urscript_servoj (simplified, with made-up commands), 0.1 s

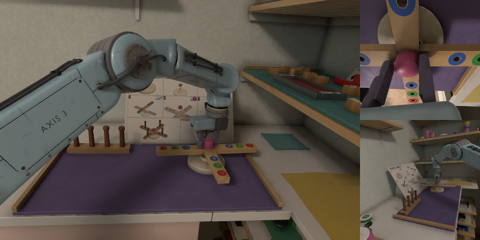R joints 36 59 -18 51 -8 85 87, 561 -468 87, 2 1 -100, 29 -96 0, 39. Torso joints 521. Camera -78 -294 418, 92 -9 -38, -8 -100 5
servoj([0.6369, 1.0364, -0.3083, 0.8905, -0.1313, 1.4756, 1.5259])
rq_move(116)
set_torso([0.521])

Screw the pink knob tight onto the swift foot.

servoj([0.6367, 1.0371, -0.3091, 0.8894, -0.1317, 1.4776, 1.5283])
rq_move(88)
